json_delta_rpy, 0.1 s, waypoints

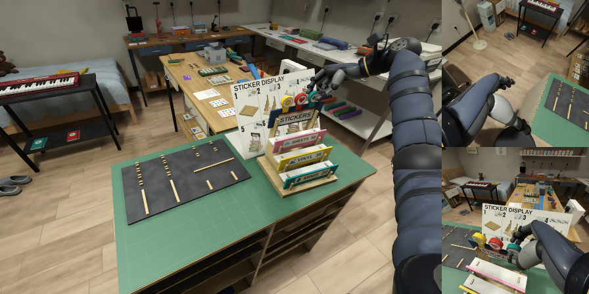R 590 -525 279, 5 58 -81, 100 -1 5, 23, tips 15 28 124, 24 66 125, 6 66 125, -10 41 64, -22 40 58. L 375 333 361, 24 -58 -78, -59 -72 36, 96, tips 15 12 123, 21 -106 124, 4 -106 125, -13 -107 122, -28 -104 102. Base. Head -20 41. Camera 129 -29 572, 71 -25 -66, -34 -94 0

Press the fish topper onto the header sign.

{"right": {"position": {"x": -1.0, "y": -6.0, "z": 8.9}, "grip": 0.25, "thumb": {"thumb_x": -0.1, "thumb_y": -0.2, "thumb_z": 0.0}, "index": {"index_x": 0.5, "index_y": 0.5, "index_z": -0.1}, "middle": {"middle_x": -0.1, "middle_y": 0.0, "middle_z": 0.0}, "ring": {"ring_x": 0.0, "ring_y": -1.0, "ring_z": 1.5}, "little": {"little_x": 0.3, "little_y": 0.0, "little_z": 0.3}}, "left": {"position": {"x": 0.3, "y": -0.3, "z": 0.2}}, "base": {"forward": 0.0, "left": 0.0, "turn_left": 0.1}, "head": {"pan": 0.4, "tilt": 0.1}}
